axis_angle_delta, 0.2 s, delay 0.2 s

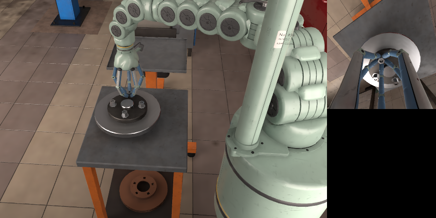R 406 469 104, 0 0 -100, -99 -11 0, 19, tips 0 -16 192, 14 -5 192, 9 12 192, -10 14 191, -16 -5 192. Camera -503 277 870, 73 4 -68, 7 -100 0

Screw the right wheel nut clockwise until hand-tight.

position: 0.0 0.0 -0.1; rotation: 0.00 0.00 -1.00 32.6; gripper: 0.0; thumb: 0.0 2.0 -0.8; index: -2.4 0.8 -1.2; middle: -1.6 -2.2 -1.2; ring: 1.5 -2.0 -1.1; little: 2.5 0.8 -1.2
